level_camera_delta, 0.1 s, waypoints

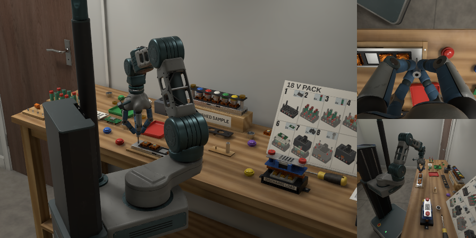R -163 789 1708, 0 100 0, -19 0 98, 12, tips 0 -15 157, 15 0 157, 0 16 157, -15 0 157. Base. Camera 875, 0 40 92, 100 0 0

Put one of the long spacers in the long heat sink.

R500507500500500500488t500505498i491500495m500492497r509500495 B500500500
